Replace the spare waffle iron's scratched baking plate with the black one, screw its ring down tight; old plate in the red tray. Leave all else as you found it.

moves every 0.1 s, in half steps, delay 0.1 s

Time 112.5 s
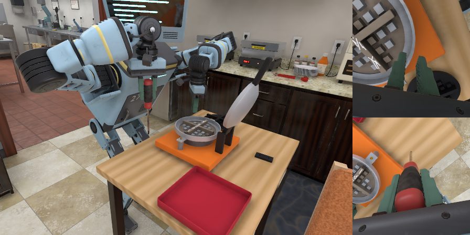C525 R480565421500600500407500464029e413538393 L527600480500600500488500599017e567529544

hold
hold
hold
L502508501
L502518501501498498500
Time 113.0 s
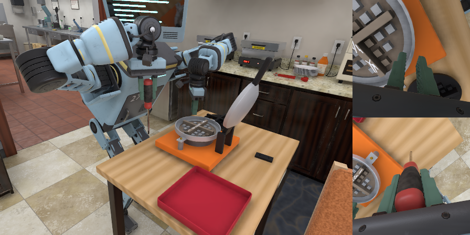C525 R480565421500600500407500464029e413538393 L527602480500600500488500599017e567530543

L502528501
L500530500e501510492
L499528502e500506494
L500520500
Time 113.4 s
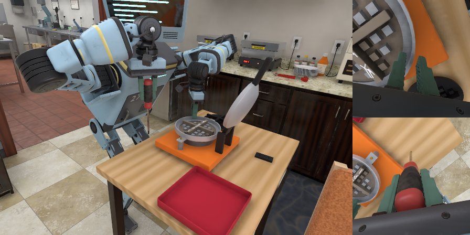C525 R480565421500600500407500464029e413538393 L527608480500600500487500599017e567532542

L500510500
L500504500
L500502500500500500483
hold
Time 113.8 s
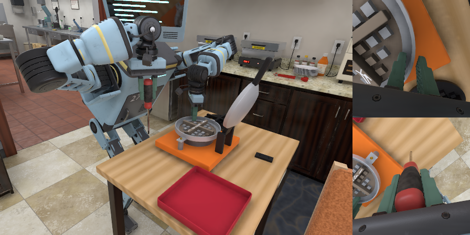C525 R480565421500600500407500464029e413538393 L527610480501600500487500599017e567532541

hold
hold
hold
hold
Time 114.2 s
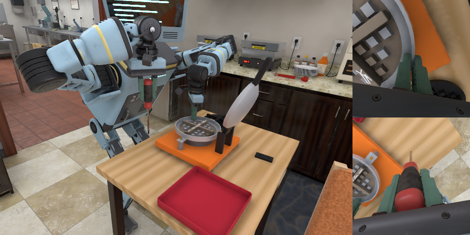C525 R480565421500600500407500464029e413538393 L527610480501600500487500599004e567532541

hold
hold
L500500500
L500496500
L500494500
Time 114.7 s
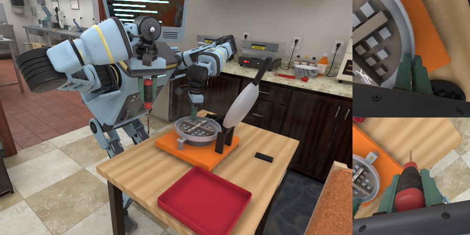C525 R480565421500600500407500464029e413538393 L527610480501600500487500599004e567532541

L500492500
L500492500
L502492501
L502492501
